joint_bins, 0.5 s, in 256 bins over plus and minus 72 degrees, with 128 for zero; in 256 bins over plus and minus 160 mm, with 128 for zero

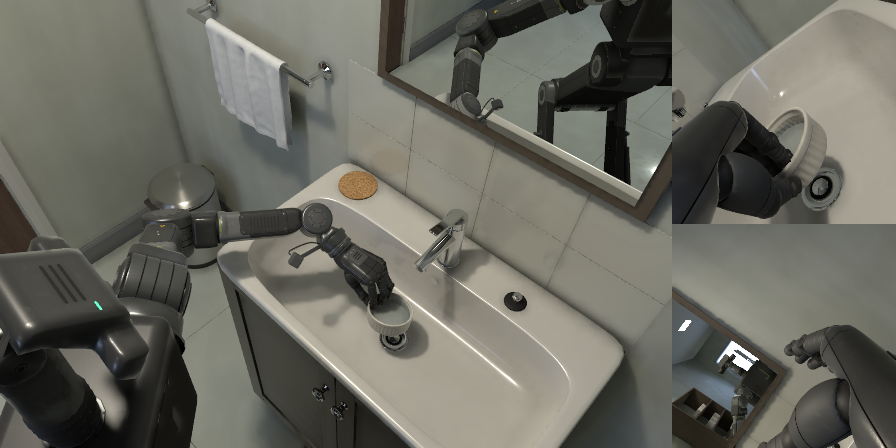R joints 36 32 -17 133 -130 41 -79, 422 -52 1248, 8 98 16, 99 -10 12, 96, tips 15 -12 123, 21 106 124, 4 106 125, -13 107 122, -28 104 102. L joints -24 52 22 92 111 -52 -69, 365 443 811, 27 -26 -93, -76 53 -38, 0, tips 15 -36 124, 21 -51 126, 3 -51 126, -12 -59 120, -28 -49 109. Torso joints 303. Camera 299 -242 1876, -1 65 -76, 100 0 -1

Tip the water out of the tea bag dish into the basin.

128 128 128 128 128 128 128 255 128 128 128 128 128 128 128 128 128 128 128 128 128 128 128 125 129 127 126 139 131 165 0 128 128 128 128 128 128 128 128 128 128 128 128 128 128 128 128
